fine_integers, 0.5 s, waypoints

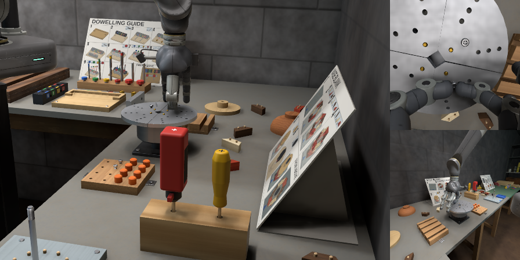R 456 319 122, -2 3 -100, -57 82 4, 3, tips 0 -15 158, 30 95 176, 0 11 161, -30 95 176. Camera 1241 -630 478, -57 76 -33, 80 61 3
45593,31905,12195,9366,-29850,-530,268,0,-1519,15811,3034,9512,17590,0,1079,16052,-3034,9501,17597

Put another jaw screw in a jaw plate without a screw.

45585,31825,12016,9379,-29906,-446,824,0,-1868,15797,3034,9473,17607,0,1405,16040,-3034,9487,17601
